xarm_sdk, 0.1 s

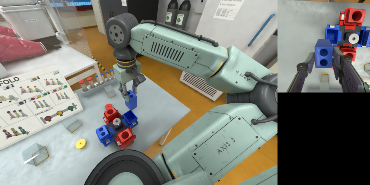R 536 -76 229, 2 -1 -100, -38 93 -2, 38. Base. Head -17 46. Camera 234 -24 548, 67 -20 -72, -29 -96 0
arm.set_servo_cartesian([535.8, -75.6, 229.2, -179.1, 0.7, -157.7])
arm.set_gripper_position(271)
base.move(0.0, 0.0, 0.0)
head.move(-17.1, 45.9)

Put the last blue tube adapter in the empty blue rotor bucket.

arm.set_servo_cartesian([503.0, -61.7, 219.4, -180.2, 0.2, -160.0])
arm.set_gripper_position(0)
base.move(-0.1, 0.2, 0.0)
head.move(-17.0, 45.9)
